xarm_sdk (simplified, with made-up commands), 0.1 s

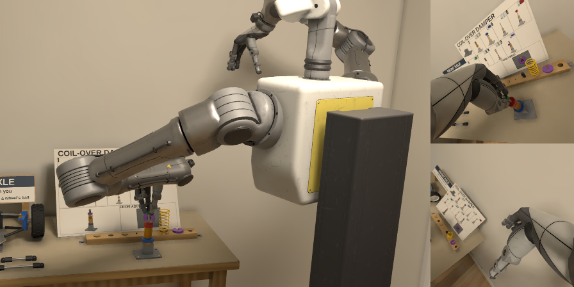R 525 -204 583, 0 0 -100, 100 0 0, 104, tips 9 -10 133, 25 112 135, 7 113 135, -11 113 131. L 549 128 151, 0 0 -100, -100 4 0, 8, tips 17 -39 134, 25 -64 135, 7 -61 135, -11 -46 60. Base. Camera -839 1092 734, 74 -64 -21, -65 -76 6
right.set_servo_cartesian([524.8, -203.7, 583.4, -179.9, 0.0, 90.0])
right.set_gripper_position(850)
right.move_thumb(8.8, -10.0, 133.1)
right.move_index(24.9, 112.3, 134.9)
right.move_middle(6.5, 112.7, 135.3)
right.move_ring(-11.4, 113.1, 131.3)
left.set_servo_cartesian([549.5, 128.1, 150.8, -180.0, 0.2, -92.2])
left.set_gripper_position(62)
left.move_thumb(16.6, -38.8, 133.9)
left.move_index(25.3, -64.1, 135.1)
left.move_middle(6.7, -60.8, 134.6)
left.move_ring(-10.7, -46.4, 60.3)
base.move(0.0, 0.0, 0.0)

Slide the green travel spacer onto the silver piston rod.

right.set_servo_cartesian([524.7, -203.5, 583.4, -179.8, 0.0, 90.0])
right.move_thumb(8.8, -9.9, 133.1)
left.set_servo_cartesian([549.1, 127.9, 135.0, -179.9, 0.1, -92.2])
left.set_gripper_position(0)
left.move_thumb(15.6, -45.8, 131.9)
left.move_index(24.4, -60.2, 134.4)
left.move_middle(6.6, -58.9, 133.8)
left.move_ring(-10.7, -46.4, 60.2)
base.move(0.2, 0.0, 0.0)
